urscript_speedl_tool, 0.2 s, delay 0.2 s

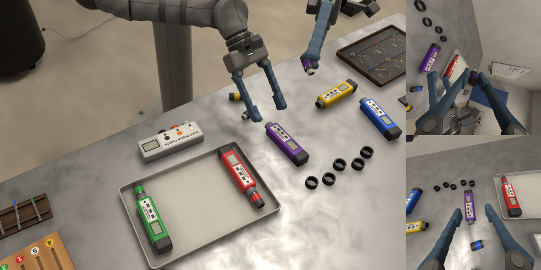R 161 677 620, 41 65 -64, -84 0 -54, 59. L 234 524 629, -34 38 -86, -20 -92 -34, 20. Camera 1566, 0 78 62, 100 0 0

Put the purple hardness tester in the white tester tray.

speedl(in_tool([0.000, 0.000, 0.000, 0.00, 0.00, 0.00]), a=5) # right
rq_move(133) # right
speedl(in_tool([0.002, -0.001, 0.002, 0.00, 0.00, 0.00]), a=5) # left
rq_move(254) # left
